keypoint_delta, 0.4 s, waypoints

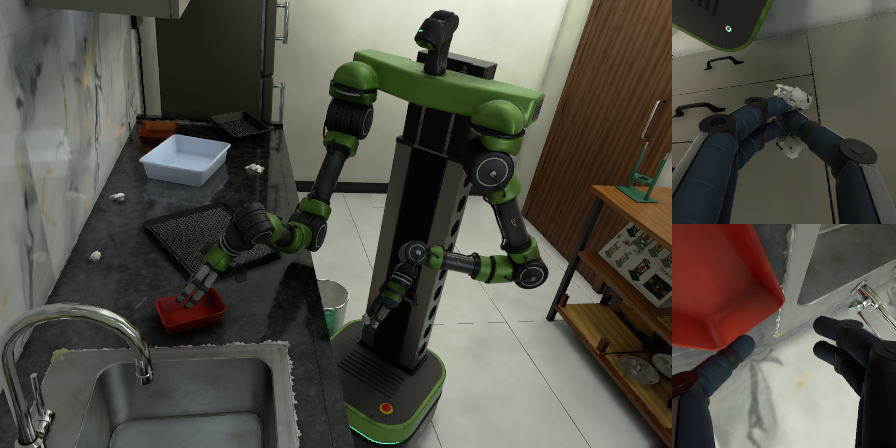R -266 756 909, -55 61 -57, 32 -48 -82, 49, tips 0 -34 146, 12 32 147, -12 32 147. L 224 993 1170, -37 93 5, -13 0 -99, 0, tips 0 7 145, 12 -5 148, -12 -5 147. Base. Camera 1709, 6 50 86, 99 -11 0

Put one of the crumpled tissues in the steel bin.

R335476599545541530580570524t500501500i500500500m500500500 L500500500t500475485i500522487m500522488 B500500500
